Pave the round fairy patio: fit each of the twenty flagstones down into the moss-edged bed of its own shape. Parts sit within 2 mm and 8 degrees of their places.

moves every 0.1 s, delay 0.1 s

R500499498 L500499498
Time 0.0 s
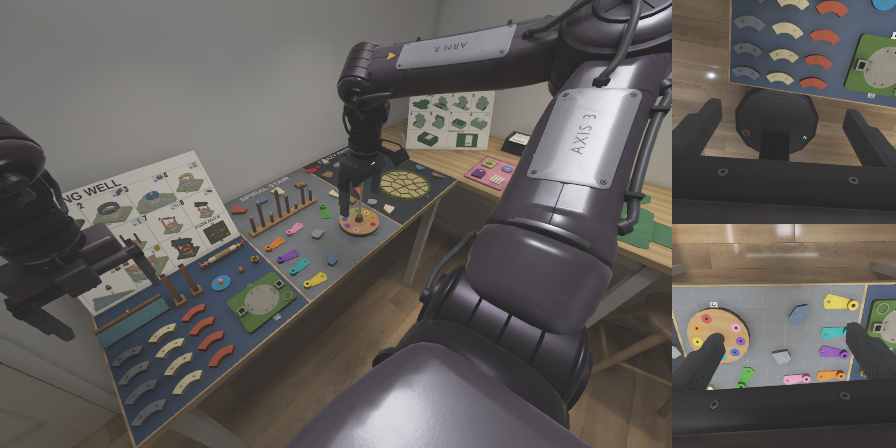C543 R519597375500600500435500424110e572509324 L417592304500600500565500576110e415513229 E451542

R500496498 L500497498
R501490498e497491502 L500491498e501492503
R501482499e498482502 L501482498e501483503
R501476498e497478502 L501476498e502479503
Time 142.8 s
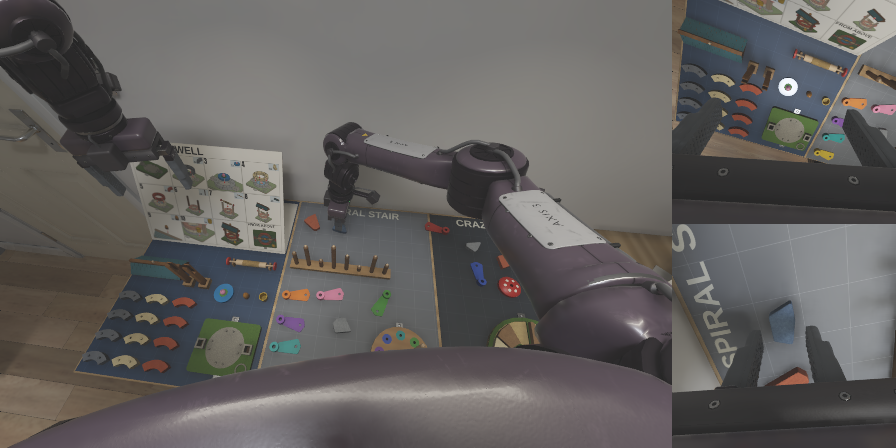C556 R508665362500600500477501403038e559570316 L420591332500600500599500514110e394509263 E492556

R500515500
R501509499500499500481
R502504499
hold
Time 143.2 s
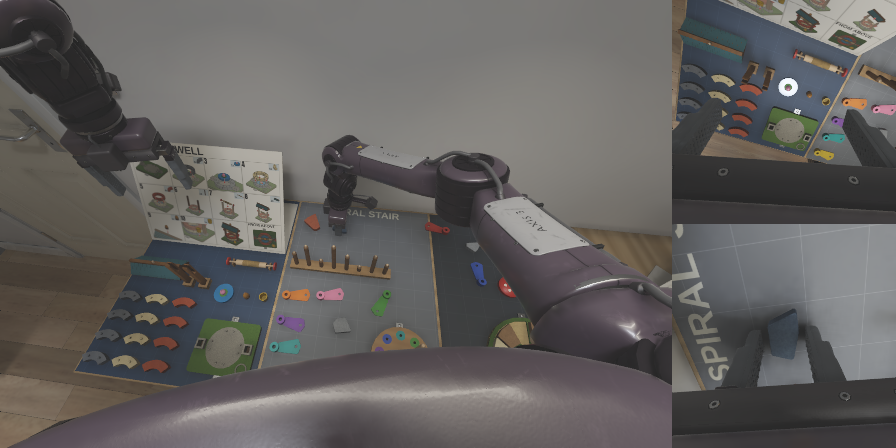C556 R507673363501600500484500401038e555573314 L420591332500600500599500514110e394509262 E492556

hold
hold
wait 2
R501499498500500501490
R501497498
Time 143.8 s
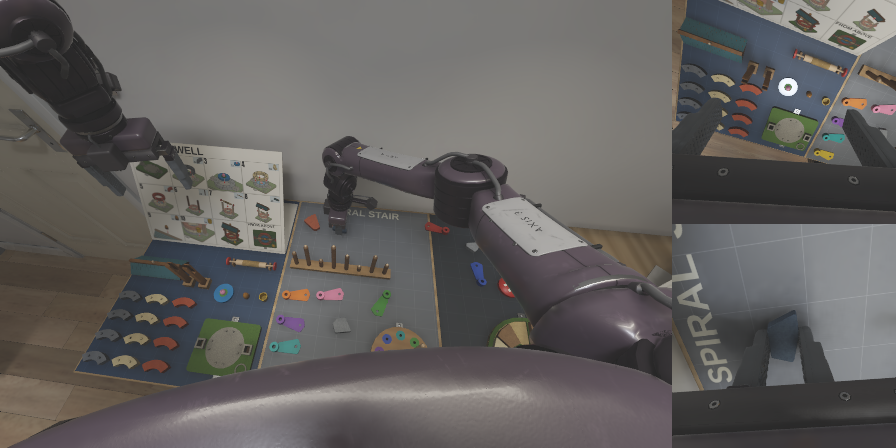C556 R507673363501600500484500401026e554573314 L420591332500600500599500514110e394509262 E492556

R501490499
R503481498
R512476493500503500500
R523476487500505500500
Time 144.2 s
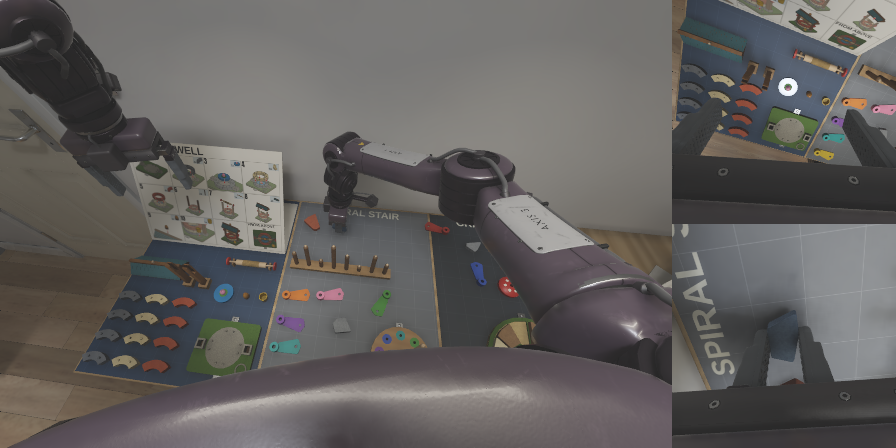C556 R507669363500600500484500401026e557571315 L420591332500600500599500514110e394509262 E492556

R536483480500506500500e546491498
R546492474500506500500
R548497471499506500500
R547499470499507500500
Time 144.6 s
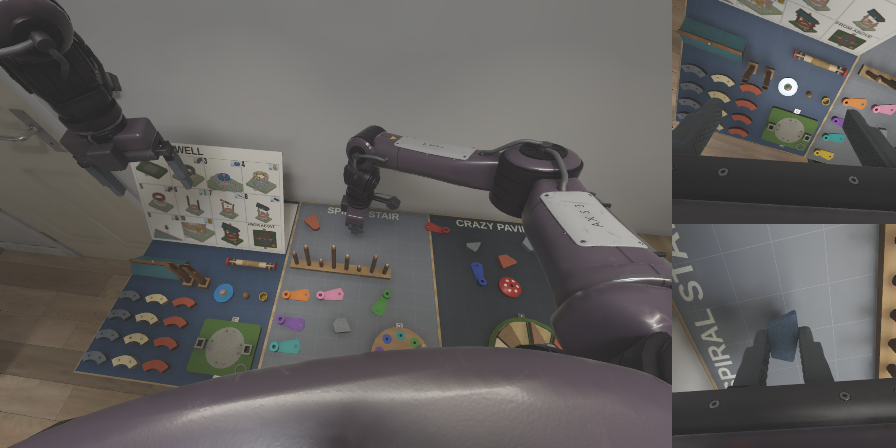C556 R522662355500600501475501403026e579568314 L420591332500600500599500514110e394509262 E492556

R545500469500507500500
R544500467500506500500
R543500465499506500500
R542500464499506500500
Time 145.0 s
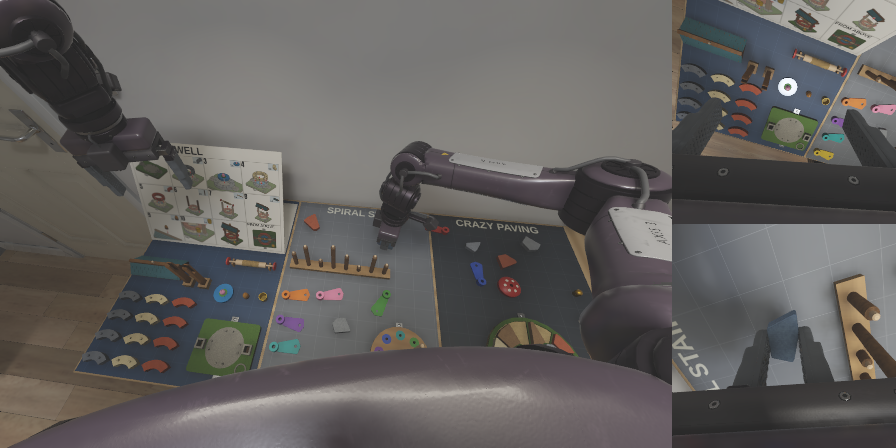C556 R542662341500600501465501406026e601567304 L420591332500600500599500514110e394509263 E492556

R541500463500506500500
R540499462500506500500
R538499461500506500500
R537500459500506500500
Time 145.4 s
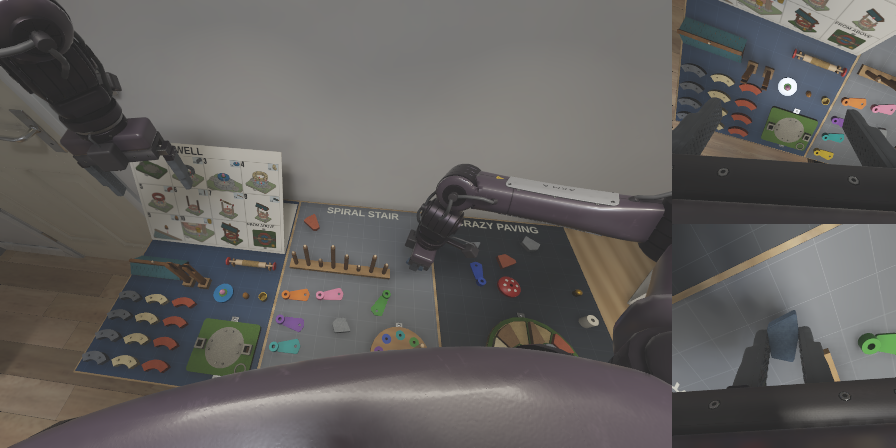C556 R560662325500600501457501410026e618564288 L420591332500600500599500514110e394509263 E492556

R535500457499506500500
R534499457499506500500
R532500455500506500500
R531500454500507500500
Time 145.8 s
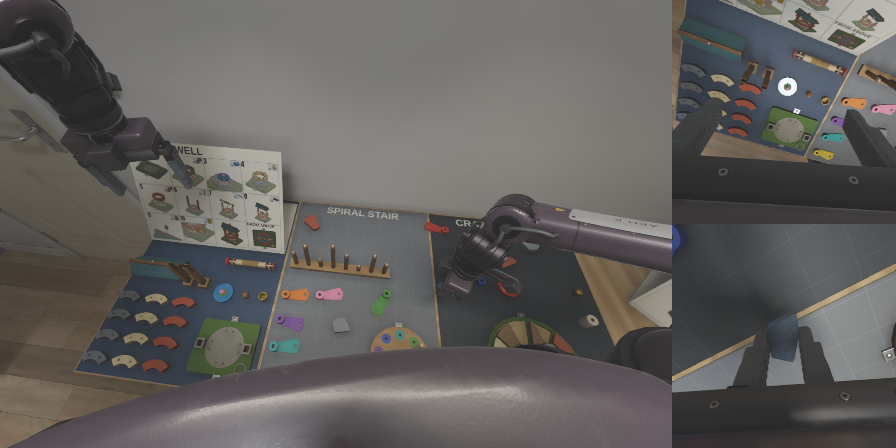C556 R576662307500600500448500414026e629557269 L420591332500600500599500514110e393509263 E492556

R529499454500506500500
R527500452500506500500e506474455
R526500451500506500500e501474455
R524499451500506500500e497472457
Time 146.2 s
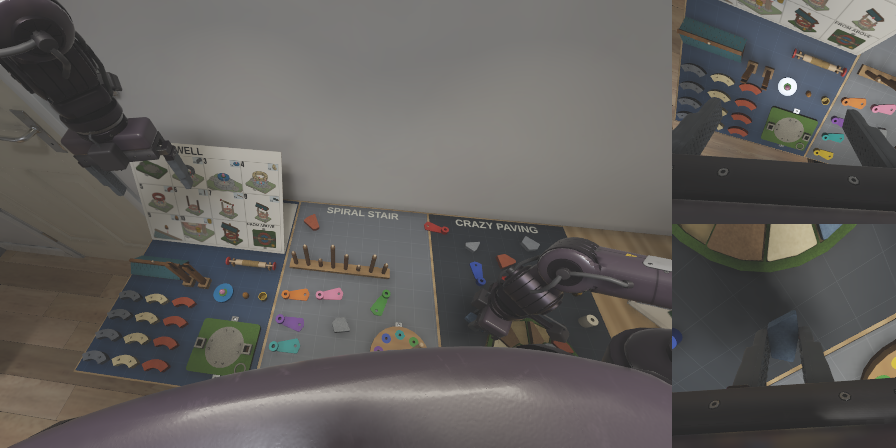C556 R589662287500600500440500420026e634545248 L420591332500600500599500514110e393509263 E492556

R523500450500506500500e493471462
R521501451500507500500e491472468
R517504458500507500500e492480478
R512506468500506500500
